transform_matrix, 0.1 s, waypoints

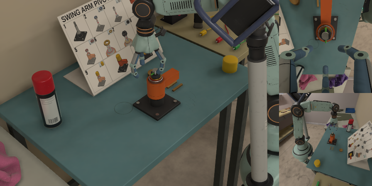R 380 235 204, 0 4 -100, -86 50 2, 76, tips 0 -46 146, 40 23 146, -40 23 146. Base. Camera -506 1112 1104, 56 -53 -63, -72 -70 -5
matrix: -0.504 -0.864 0.002 0.380 -0.863 0.503 0.041 0.235 -0.037 0.019 -0.999 0.204; gripper: 0.076; thumb: 0.000 -0.046 0.146; index: 0.040 0.023 0.146; middle: -0.040 0.023 0.146
base: 0.000 0.000 0.000

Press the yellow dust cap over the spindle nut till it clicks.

matrix: -0.504 -0.864 0.006 0.379 -0.863 0.504 0.050 0.221 -0.046 0.020 -0.999 0.224; middle: -0.039 0.022 0.146
